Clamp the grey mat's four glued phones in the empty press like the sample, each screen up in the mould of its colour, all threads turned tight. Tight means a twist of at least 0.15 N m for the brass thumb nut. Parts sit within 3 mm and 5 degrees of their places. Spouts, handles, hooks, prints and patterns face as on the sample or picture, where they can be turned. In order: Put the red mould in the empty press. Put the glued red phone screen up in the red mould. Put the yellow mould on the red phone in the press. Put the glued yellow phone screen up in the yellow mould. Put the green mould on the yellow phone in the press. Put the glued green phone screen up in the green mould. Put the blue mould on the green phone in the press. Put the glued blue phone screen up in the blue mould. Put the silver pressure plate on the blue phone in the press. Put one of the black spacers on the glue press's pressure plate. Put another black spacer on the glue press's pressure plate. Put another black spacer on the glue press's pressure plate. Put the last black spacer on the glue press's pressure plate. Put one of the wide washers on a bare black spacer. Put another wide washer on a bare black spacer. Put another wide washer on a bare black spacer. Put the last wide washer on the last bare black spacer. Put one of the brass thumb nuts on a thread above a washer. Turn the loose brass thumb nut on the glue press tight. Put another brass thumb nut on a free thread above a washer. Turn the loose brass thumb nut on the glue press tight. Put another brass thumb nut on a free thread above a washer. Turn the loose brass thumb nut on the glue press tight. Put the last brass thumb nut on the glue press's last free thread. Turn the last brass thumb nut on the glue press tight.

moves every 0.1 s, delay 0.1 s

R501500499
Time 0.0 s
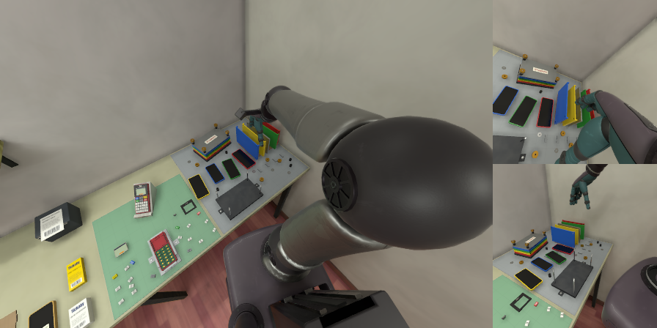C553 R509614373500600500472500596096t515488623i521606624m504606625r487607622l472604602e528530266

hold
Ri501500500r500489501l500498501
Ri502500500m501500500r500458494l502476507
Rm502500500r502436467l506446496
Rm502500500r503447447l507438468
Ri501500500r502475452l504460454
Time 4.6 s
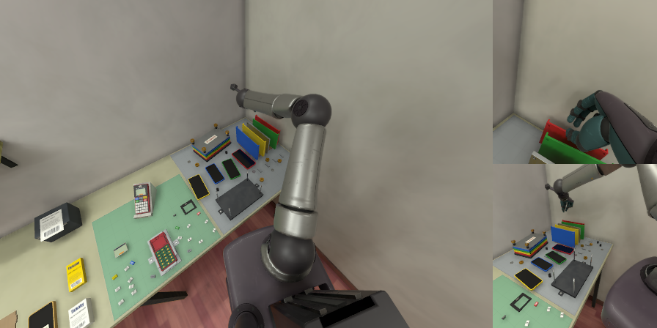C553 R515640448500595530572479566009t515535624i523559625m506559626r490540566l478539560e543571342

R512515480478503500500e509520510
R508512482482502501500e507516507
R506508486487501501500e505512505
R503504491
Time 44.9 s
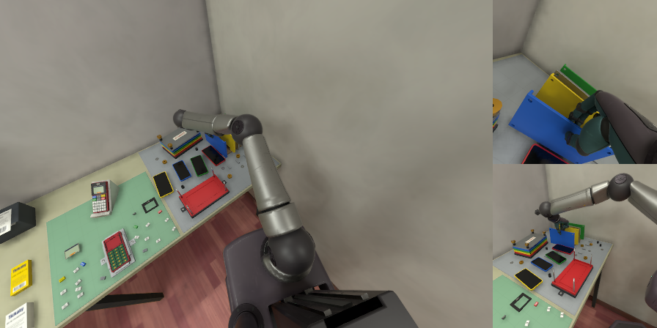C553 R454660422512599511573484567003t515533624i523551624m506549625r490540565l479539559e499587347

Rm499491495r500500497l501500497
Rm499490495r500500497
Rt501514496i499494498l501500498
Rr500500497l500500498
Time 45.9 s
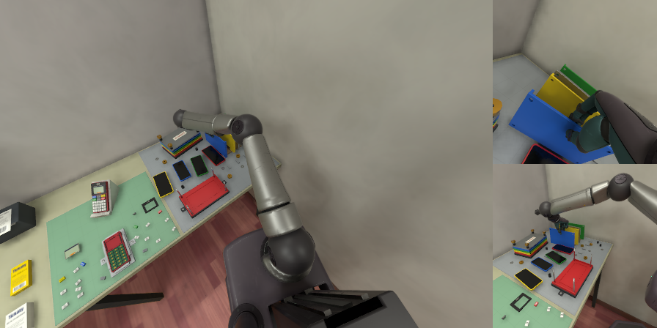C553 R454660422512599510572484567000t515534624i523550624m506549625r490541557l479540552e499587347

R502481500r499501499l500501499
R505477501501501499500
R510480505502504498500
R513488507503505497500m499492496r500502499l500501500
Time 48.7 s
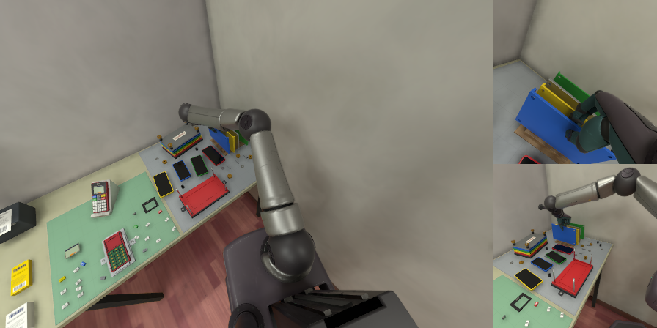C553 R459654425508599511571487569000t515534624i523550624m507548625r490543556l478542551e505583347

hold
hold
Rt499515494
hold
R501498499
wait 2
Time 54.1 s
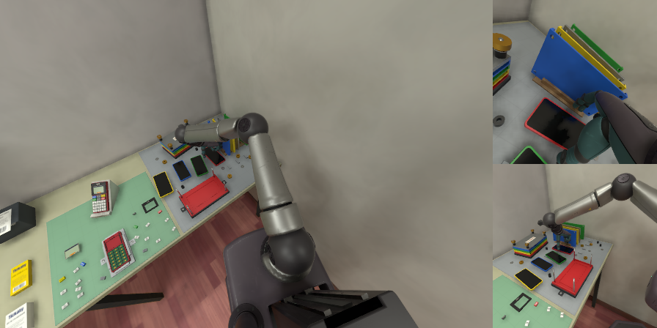C553 R450676404500600500575500566084t515497625i523596626m506596625r490540566l478539560e504587348

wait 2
R502507500
R502515500
R502519500
R502516500
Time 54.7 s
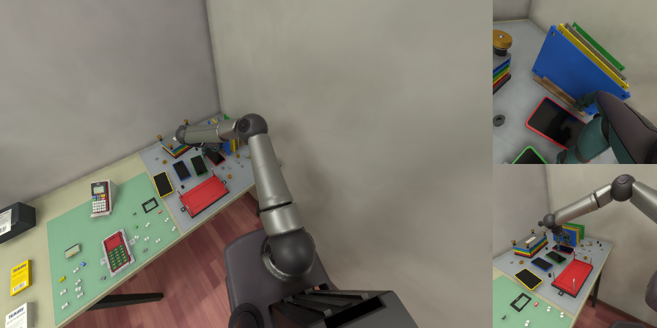C553 R450679404500600500575500566084t515497625i523596626m506596625r490540566l478539560e503590349

R502509500
hold
R501500499
hold
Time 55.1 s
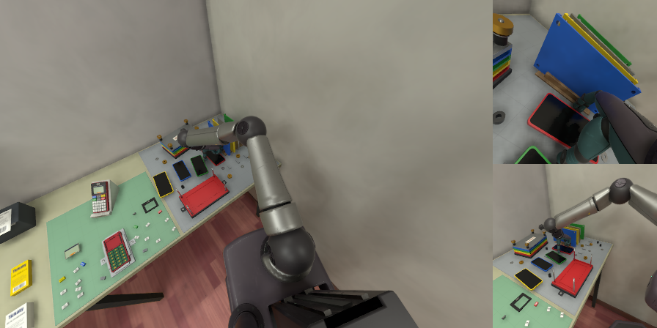C553 R450682404500600500575500566084t515497625i523596626m506596625r490540566l478539560e503591349

hold
Rt500504500i500496500m500495500
hold
Rt500504500m500495500
Rt500504500i500497500m500495500
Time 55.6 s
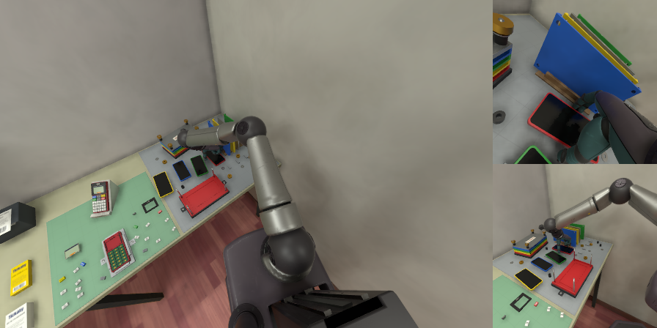C553 R450682404500600500575500566075t515501625i523592626m506591625r490540566l478539560e503591349

Rt500504500i500497500m500495500
Rt500504500i500497500m501500500
Rt500504500i500497500m500501500
Rt500504500i501497500
Rt500499500i500501500
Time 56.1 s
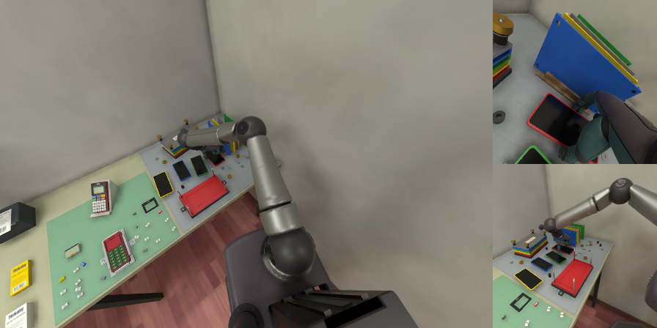C553 R450682404500600500575500566069t515505625i523589626m506590625r490540566l478539560e503591349

Rt500506500i500498500m500496500r500500499l500501499
Rt500514500i499494500m500492499r500500497l501501498
Rt501521499i499490500m500489499l501501497
R501496499r500500497
R501490499t501520498i500489500m500489499r500500497l501500498
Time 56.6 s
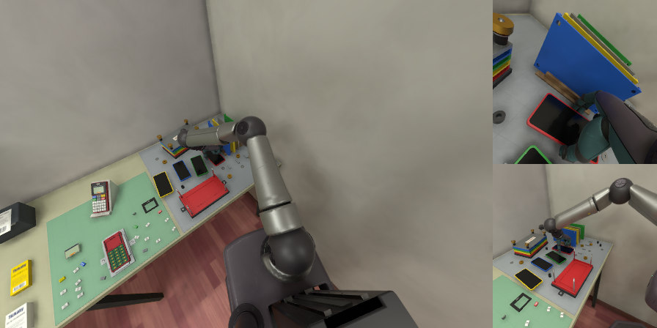C553 R450682404500600500575500566066t515508625i523588626m506588625r490540564l479540557e503591349

R501474500500496500500r500500497l500500498
R502454500500489500500r500500497l500500498
R502437497500480500500t501520498r500500497l500500498
R501428491500473500500
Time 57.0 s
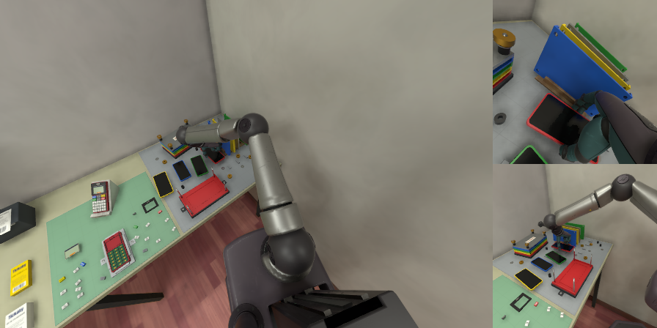C553 R451672404500600500570500572065t515508625i524588626m507588625r490540560l479540555e508582347

R500433477500467500500r500501497l500501498
R499446457500464500500
R498463439500463500500e542456473
R498478428500465500500r499501499l500501498
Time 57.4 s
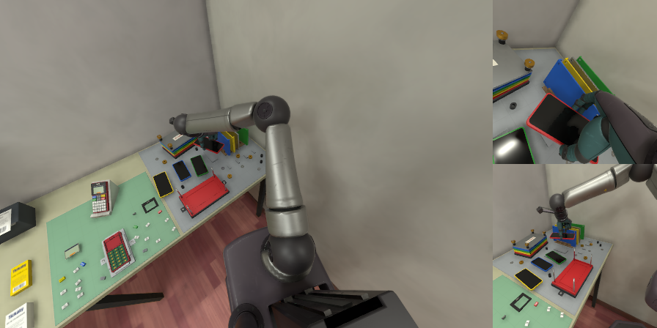C553 R450651394500600500536500593065t515508625i524588626m507588625r490541557l478541552e522563338

R498489424500467500500
R498496422500468500500
R497502422499468500500r500502499
R497508422499467500500e519485483
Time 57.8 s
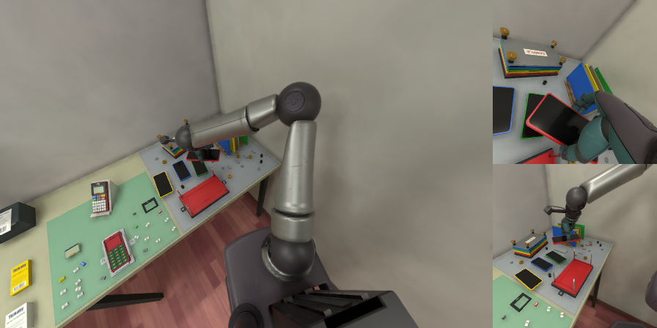C553 R448647368500600501495499600065t515508625i524588626m507588625r490542557l478541551e531553329

R498520431499466501500e515496495
R499537444499464501500e511510510
R500552462499467500500e503525526
R500561479499473500500e497539537
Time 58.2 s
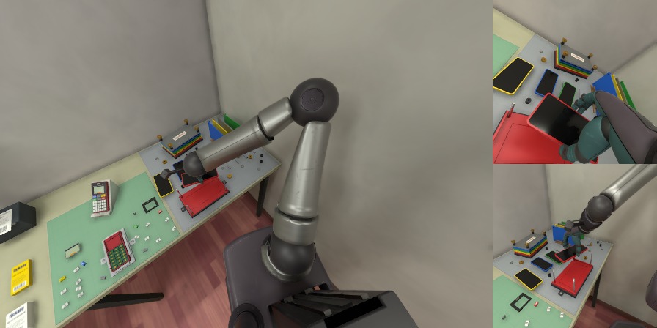C553 R447656346500600501454499589065t515508625i524588626m507588625r490543556l478541551e534555331

R500556491499482500500e494542537
R500543497e494535529
R501526498500496501500e495523517
R501512499
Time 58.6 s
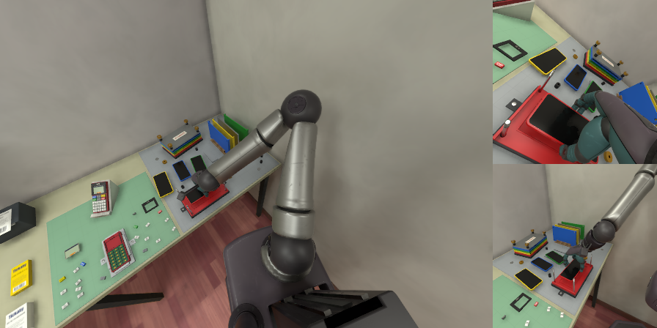C553 R447674342501600500437501578065t515508625i524588626m507588625r490543556l478541551e532567341

hold
hold
hold
R501502500500501500500
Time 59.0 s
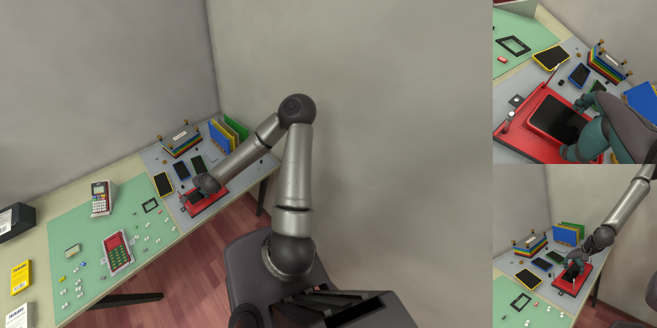C553 R447676342500600500436500577065t515508625i524588626m507588625r490543556l478541551e532568342

R502505499
R502506499500501500500
R501505499
hold
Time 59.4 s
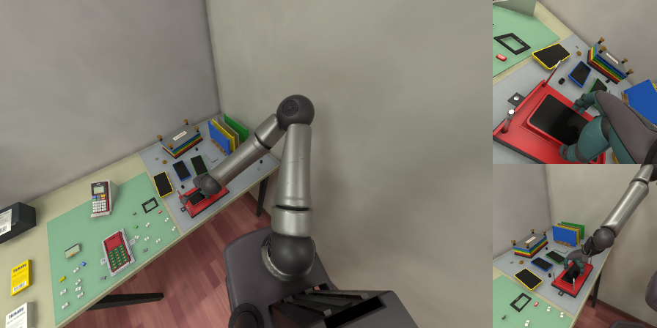C553 R447679342500600500437500578065t515508625i524588626m507588625r490543556l478541551e532570343

hold
hold
R502500499t501515499i499492500m500492499
Rt500505500i500497500m500497500
R501499500500500501500t500499500i500501500m500501500
